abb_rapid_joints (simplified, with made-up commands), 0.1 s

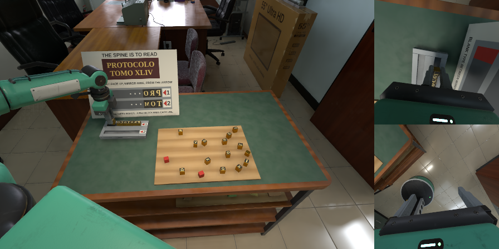R joints 154 79 -131 123 -69 103 -138, 403 -413 325, 0 0 -100, 0 -100 0, 110. L joints 76 80 -90 92 87 -77 -52, 511 586 53, -1 0 -100, 90 44 0, 17. Torso joints 559. Base. Head 25 45. Camera 127 35 602, 64 30 -71, 42 -91 0
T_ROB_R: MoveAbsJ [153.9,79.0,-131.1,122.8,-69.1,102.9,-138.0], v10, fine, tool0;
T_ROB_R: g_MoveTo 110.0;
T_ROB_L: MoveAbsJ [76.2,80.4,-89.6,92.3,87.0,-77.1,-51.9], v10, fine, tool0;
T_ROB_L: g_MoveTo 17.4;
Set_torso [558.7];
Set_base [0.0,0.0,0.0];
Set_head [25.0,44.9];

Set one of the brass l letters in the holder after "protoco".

T_ROB_R: MoveAbsJ [153.9,79.1,-131.1,122.9,-69.2,102.8,-137.9], v20, fine, tool0;
T_ROB_L: MoveAbsJ [75.9,79.7,-90.9,92.2,86.7,-75.4,-51.0], v100, fine, tool0;
T_ROB_L: g_MoveTo 11.4;
